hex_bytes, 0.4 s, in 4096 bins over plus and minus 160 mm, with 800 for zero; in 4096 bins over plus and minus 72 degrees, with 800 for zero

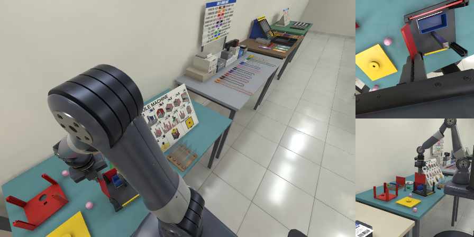R -329 598 258, 0 100 0, 81 0 59, 3. Base. Camera 1560, 0 70 72, 100 0 0

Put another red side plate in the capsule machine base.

8007FB901800800800FF6800800800
